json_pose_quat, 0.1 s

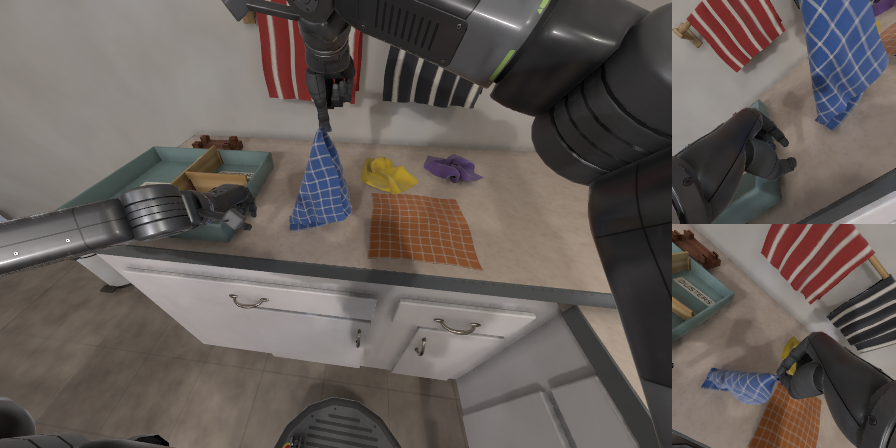R 529 100 266, 1 0 -100, 100 9 0, 0, tips 9 45 121, 17 50 123, 7 45 63, -10 43 56, -22 42 51. L 458 276 61, 31 -4 -95, -95 6 -31, 10, tips 15 -28 125, 15 -63 125, 6 -44 75, -10 -40 66, -21 -39 60. Base. Head 8 42. Camera 92 14 428, 71 10 -69, 14 -99 0
{"right": {"position": [0.529, 0.100, 0.266], "rotation": [0.003, 0.675, 0.737, 0.001], "gripper": 0.000, "thumb": [0.009, 0.045, 0.121], "index": [0.017, 0.050, 0.123], "middle": [0.007, 0.045, 0.063], "ring": [-0.010, 0.043, 0.056], "little": [-0.022, 0.042, 0.051]}, "left": {"position": [0.458, 0.276, 0.061], "rotation": [0.100, -0.674, 0.722, -0.121], "gripper": 0.010, "thumb": [0.015, -0.028, 0.125], "index": [0.015, -0.063, 0.125], "middle": [0.006, -0.044, 0.075], "ring": [-0.010, -0.040, 0.066], "little": [-0.021, -0.039, 0.060]}, "base": [0.000, 0.000, 0.000], "head": [0.139, 0.732]}

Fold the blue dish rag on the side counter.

{"right": {"position": [0.525, 0.091, 0.281], "rotation": [0.002, 0.675, 0.737, 0.000], "thumb": [0.021, 0.079, 0.100], "index": [0.024, 0.019, 0.102], "middle": [0.007, 0.044, 0.063], "little": [-0.021, 0.041, 0.052]}, "left": {"position": [0.453, 0.275, 0.083], "rotation": [0.038, -0.674, 0.726, -0.128], "gripper": 0.011, "thumb": [0.015, -0.029, 0.125], "index": [0.015, -0.065, 0.125], "middle": [0.006, -0.043, 0.075]}}
